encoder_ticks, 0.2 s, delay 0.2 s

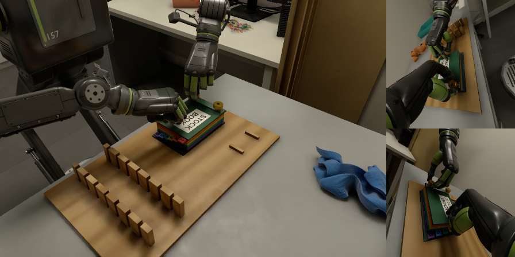R joints 72 39 -89 113 -135 27 -147, 461 35 862, 22 38 -90, 45 78 44, 0, tips 21 44 81, 17 48 125, 6 44 74, -10 40 67, -23 39 60. L joints 108 57 -117 116 103 -39 -16, 423 148 875, 0 0 -100, -40 92 0, 16, tips 17 -30 124, 24 -62 125, 7 -61 125, -10 -43 56, -22 -42 51. Torso joints 337. Base. Camera 870 -370 1314, -51 58 -64, 75 66 -1
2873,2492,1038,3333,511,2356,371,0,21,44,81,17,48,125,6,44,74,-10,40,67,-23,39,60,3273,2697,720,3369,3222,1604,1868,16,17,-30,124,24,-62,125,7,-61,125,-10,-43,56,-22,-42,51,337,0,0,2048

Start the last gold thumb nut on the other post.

2868,2490,1033,3327,509,2358,370,0,21,44,81,16,50,126,6,44,75,-10,40,67,-23,39,60,3148,2630,868,3193,3481,1355,1320,2,16,-55,116,22,-48,120,6,-51,121,-10,-43,55,-22,-42,51,337,0,0,2048
